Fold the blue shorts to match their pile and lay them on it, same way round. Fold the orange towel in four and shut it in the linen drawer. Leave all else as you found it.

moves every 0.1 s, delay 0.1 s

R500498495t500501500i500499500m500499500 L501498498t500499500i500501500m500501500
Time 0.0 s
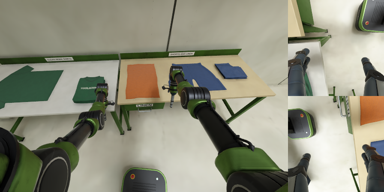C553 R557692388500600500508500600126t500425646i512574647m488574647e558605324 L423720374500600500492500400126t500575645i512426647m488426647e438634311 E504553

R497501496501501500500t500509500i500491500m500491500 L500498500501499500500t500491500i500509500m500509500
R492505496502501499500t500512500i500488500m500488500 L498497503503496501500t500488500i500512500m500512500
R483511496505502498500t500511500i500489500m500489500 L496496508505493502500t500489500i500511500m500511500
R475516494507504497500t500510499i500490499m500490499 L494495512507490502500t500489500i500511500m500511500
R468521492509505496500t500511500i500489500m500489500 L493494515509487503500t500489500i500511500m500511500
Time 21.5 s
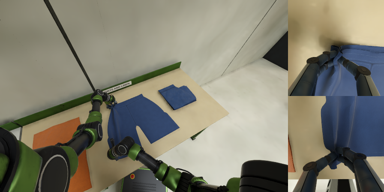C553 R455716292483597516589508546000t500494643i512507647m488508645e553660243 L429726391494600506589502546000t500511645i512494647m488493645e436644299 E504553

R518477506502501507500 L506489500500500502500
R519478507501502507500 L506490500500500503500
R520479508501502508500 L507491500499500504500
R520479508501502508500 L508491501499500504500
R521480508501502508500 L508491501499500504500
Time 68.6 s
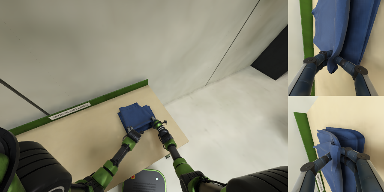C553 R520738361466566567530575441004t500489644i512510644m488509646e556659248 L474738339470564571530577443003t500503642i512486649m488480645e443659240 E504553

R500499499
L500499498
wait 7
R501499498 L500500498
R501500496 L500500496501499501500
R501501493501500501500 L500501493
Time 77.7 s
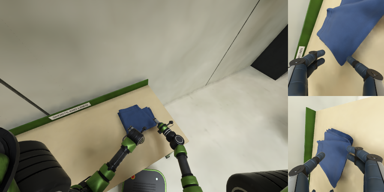C553 R528717348472569567561566457055t500463645i512535647m488535647e559658224 L482719333466573559569562464055t500536646i512464647m488464646e439659236 E504553

R498489510508488488500 L492487527504482488500
R497491509507488487500 L491488526504482488500
R497493508506487487500 L490488526504482488500
R496494507506486486500 L489489525504483487500
R496495506505486486500 L488489525504483487500
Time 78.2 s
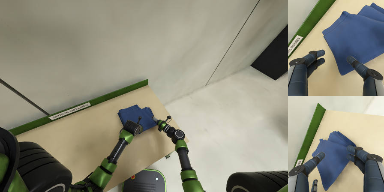C553 R527713353472567569579556477055t500463645i512535647m488535647e558659229 L478714345464576554586549488055t500536646i512464647m488464646e444659240 E504553

R496496504505486486500 L488490524504483487500
R496497503504486486500 L487491523503482487500
R497499502504485485500 L487492522503483487500
R497501501503485485500 L487492523503483487500
R497502501502485484500 L487493521502483487500
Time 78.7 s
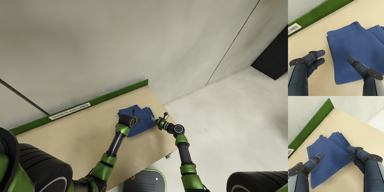C553 R525712355472568568592538500055t500463645i512535647m488535647e558660233 L472710355466581548594531514055t500536646i512464647m488464646e447660245 E504553

R497502501502485484500 L487494521502483487500
R498504499501485484500 L488496520502484487500
R499505498500485484500 L488497518501485487500
R500505498499485484500 L489498517501485487500
R501506497499485484500 L490498516501485487500
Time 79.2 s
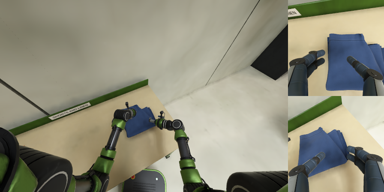C553 R524714355474573563596515522055t500463645i512535647m488535647e558660239 L467708364472586542592511538055t500536646i512464647m488464646e448660250 E504553

R501506497499485484500 L491499516501485487500
R501507496498485484500 L492500515501486487500
R502506495497486483500 L492501514500487487500
R503506495497486483500 L493503513500487487500
R504506494497486483500 L494503513499487487500
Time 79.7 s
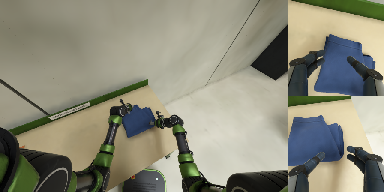C553 R525717353480581556590492543055t500463645i512535647m488535647e558660244 L464709371481591537582494557055t500536646i512464647m488464646e449660255 E504553

R505505494497486483500 L495505511499487487500
R505504494496486483500 L496506510499488487500
R505503494495487483500 L497507510498488487500
R505502495495487483500 L498508509498488487500
R506501495495487482500 L500509508498488487500
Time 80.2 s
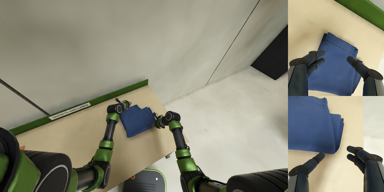C553 R528720351491587548575474561055t500463645i512535647m488535647e557659250 L462712376493594533567480571055t500536646i512464647m488464646e449659260 E504553

R506500494495488482500 L501510507497489487500
R505499494495488482500 L502511506497489487500
R505498494495489483500 L503511504497490487500
R504497495496490485500 L503511503497491488500
R504496496496492488500 L503509503498492491500
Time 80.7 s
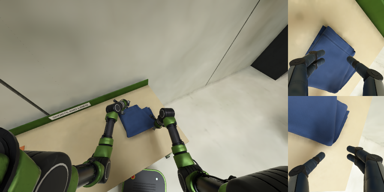C553 R530720348506591541553462576055t500463645i512535647m488535647e555659254 L463717379507596528549472582055t500536646i512464647m488464646e448659263 E504553

R503497496497494491500 L503507502498494493500
hold
hold
R500499499500500499500
hold
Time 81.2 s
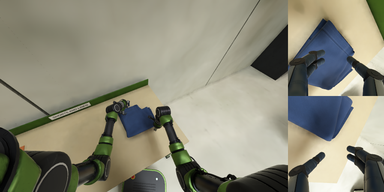C553 R531719347513591539544459580055t500463645i512535647m488535647e554658256 L464719380513596527542471586055t500536646i512464647m488464646e448658264 E504553

R500499499
hold
B500501501
B499505504
B499511509
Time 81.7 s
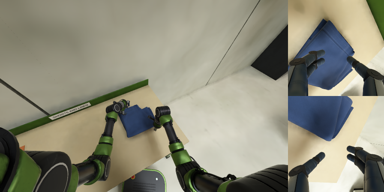C553 R531719347513591539544459580055t500463645i512535647m488535647e553658256 L464719380513596526542471586055t500536646i512464647m488464646e447658264 E504553

B498517514
B497523518
B496529522
B496534526
B495539530
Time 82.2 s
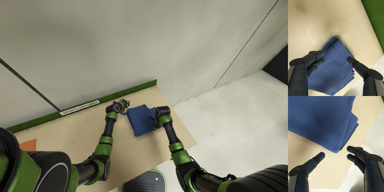C553 R531719347513591539544459580055t500463645i512535647m488535647e556658255 L464719380513596527542471586055t500536646i512464647m488464646e450658265 E504553

B494543534
B494547538
B493551541
B492555544
B491559546
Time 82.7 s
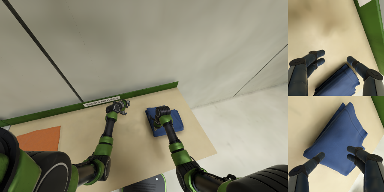C553 R531719347513591539544459580055t500463645i512535647m488535647e553658255 L464719380513596526542471586055t500536646i512464647m488464646e447658264 E504553

B491561548
B491563550
B490565552
B490566552
B489567553
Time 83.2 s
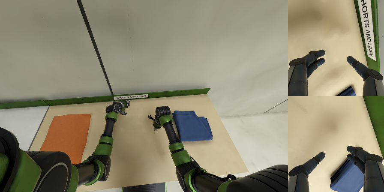C553 R531719347513591539544459580055t500463645i512535647m488535647e554658255 L464719380513596526542471586055t500536646i512464647m488464646e448658263 E504553

B489567553
B490567553
B490565552
B490564551
B490562550
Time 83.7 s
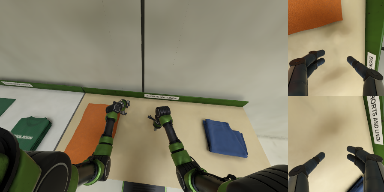C553 R532719347513591539544459580055t500463645i512535647m488535647e554658255 L464719380513596526542471586055t500536646i512464647m488464646e449658263 E504553

B491560548
B492558546
B493555543
B493550540
B493546537
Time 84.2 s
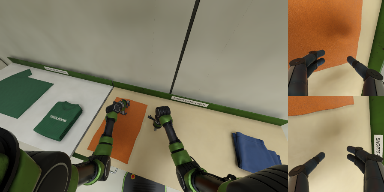C553 R532719347514591539544459580055t500463645i512535647m488535647e555658256 L465719380513596526542470586055t500536646i512464647m488464646e449658264 E504553

B494542533
B495537529
B496532525
B497527522
B498522517
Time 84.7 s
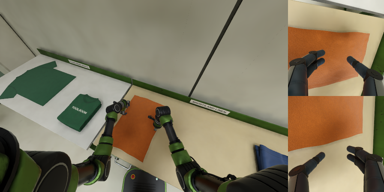C553 R532719348513591539544459580055t500463645i512535647m488535647e555658256 L465719380513596527542470586055t500536646i512464647m488464646e449658264 E504553

B498516512
B499510508
hold
hold
hold
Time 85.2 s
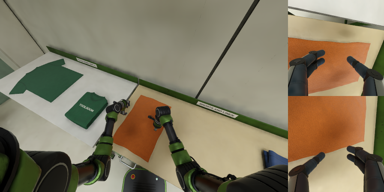C553 R532719348513591539544459580055t500463645i512535647m488535647e555658256 L465719380513596527542470586055t500536646i512464647m488464646e449658264 E504553

hold
hold
hold
R500504499498500501500 L500505499499500500500
R503511499496500502500 L502511500497500501500
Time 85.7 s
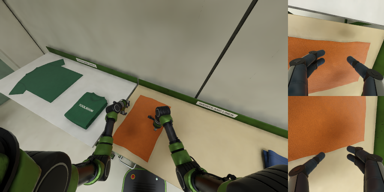C553 R531720348513591539544460580055t500463645i512535647m488535647e554658256 L464720380513596526542471586055t500536646i512464647m488464646e448658264 E504553

R506519499493501503500 L505519501495501503500
R507526499491501504500 L506525502494501504500
R508532499488501505500 L507532503492502504500
R507536499486501506500 L506536503490502505500
R506537500485501507500 L505537503489501505500
